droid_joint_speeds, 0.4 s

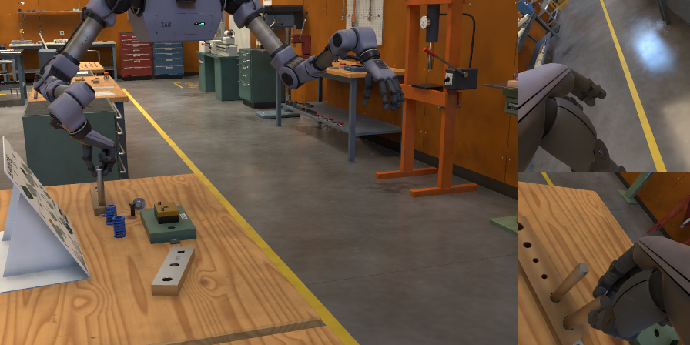R joints -5 40 101 76 -100 -98, 318 -383 124, 0 0 -100, -32 95 0, 13, tips 15 32 124, 22 60 125, 5 60 125, -11 40 65, -27 38 59. L joints 26 26 93 25 -82 1, 593 425 293, 0 0 -100, -100 0 0, 96, tips 15 12 123, 26 -105 124, 5 -106 125, -16 -106 122, -40 -102 103. Torso joints 686. Base. Camera 2120 -827 571, -85 46 -25, 48 88 -1

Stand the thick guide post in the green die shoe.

[-0.02, 0.12, 0.12, 0.13, 0.02, 0.11, 1.00, 0.000, 0.015, -0.008, 0.000, -0.010, -0.004, 0.000, -0.007, -0.004, 0.000, 0.000, -0.006, 0.000, 0.000, -0.005, 0.00, 0.00, 0.00, 0.00, 0.00, 0.00, 0.00, 0.000, 0.000, 0.000, 0.000, 0.000, 0.000, 0.000, 0.000, 0.000, 0.000, 0.000, 0.000, 0.000, 0.000, 0.000, 0.000, 0.000, 0.000, 0.000]
